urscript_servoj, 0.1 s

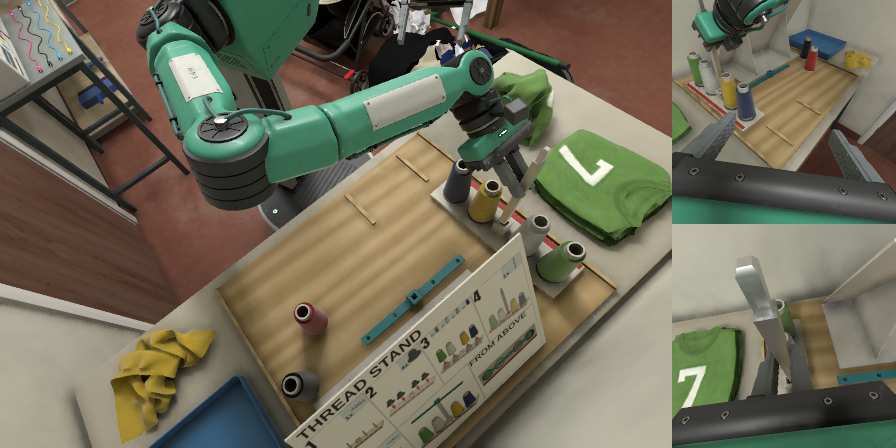R joints 103 33 -110 99 -132 76 98, 743 -200 206, 71 -27 -65, -36 -93 -1, 13. L joints 33 30 -24 132 -103 72 -16, 471 40 253, 22 -88 -41, -97 -21 -7, 110. Torso joints 623. Camera 704 -587 769, -35 30 -89, 86 49 -17
servoj([1.7959, 0.5796, -1.9252, 1.7242, -2.3082, 1.3188, 1.7045]) # right
rq_move(224) # right
servoj([0.5739, 0.5258, -0.4227, 2.2991, -1.8034, 1.2566, -0.2735]) # left
rq_move(0) # left
set_torso([0.623])

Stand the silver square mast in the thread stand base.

servoj([1.7923, 0.5564, -1.9470, 1.7128, -2.3208, 1.3104, 1.7318]) # right
rq_move(255) # right
servoj([0.5752, 0.5254, -0.4229, 2.2998, -1.8037, 1.2574, -0.2720]) # left
